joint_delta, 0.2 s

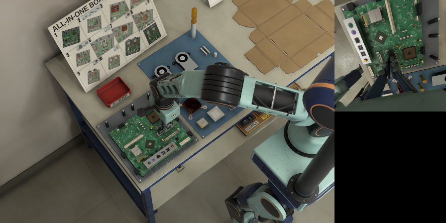R joints -62 51 -33 109 49 35 87, 404 271 51, 0 0 -100, 100 0 0, 2. Torso joints 431. Base. Camera -184 678 1521, 38 -27 -88, -61 -80 -2

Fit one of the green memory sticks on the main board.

R500498502504500497497498 B500500500
